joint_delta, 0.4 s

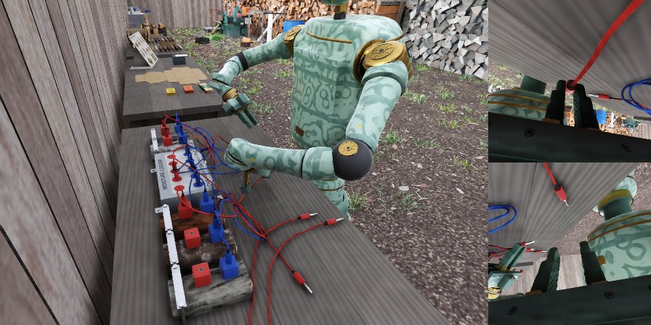R joints 58 56 -73 118 137 -82 128, 294 -122 137, -43 62 -65, -82 -57 0, 28. L joints 57 38 -76 92 139 -101 115, 333 113 55, -58 -44 -69, 60 -80 -1, 12. Torso joints 384. Base. Camera 671 848 578, -29 -81 -51, -94 33 0

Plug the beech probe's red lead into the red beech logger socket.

R423464481417435537405500 L653553479587504411590488 B500500500
